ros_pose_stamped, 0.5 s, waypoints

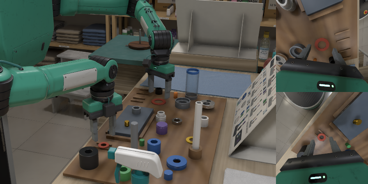R 475 -174 60, 0 0 -100, 60 80 0, 50. L 554 208 55, 0 1 -100, -87 49 0, 74. Base. Camera 859 -1105 619, -26 88 -39, 96 29 1
right_pose: {position: {x: 0.4746, y: -0.1740, z: 0.0600}, orientation: {x: -0.318, y: -0.948, z: -0.002, w: 0.001}}
right_gripper: {position: 0.0500}
left_pose: {position: {x: 0.5540, y: 0.2083, z: 0.0545}, orientation: {x: -0.506, y: 0.863, z: 0.003, w: 0.001}}
left_gripper: {position: 0.0740}
base: {forward: 0.0000, left: 0.0000, turn_left: 0.000}

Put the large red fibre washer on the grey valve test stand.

right_pose: {position: {x: 0.4755, y: -0.1740, z: 0.0512}, orientation: {x: -0.319, y: -0.948, z: -0.004, w: -0.001}}
left_pose: {position: {x: 0.5538, y: 0.2075, z: 0.0451}, orientation: {x: -0.509, y: 0.861, z: -0.001, w: 0.000}}
base: {forward: 0.0001, left: 0.0000, turn_left: 0.000}
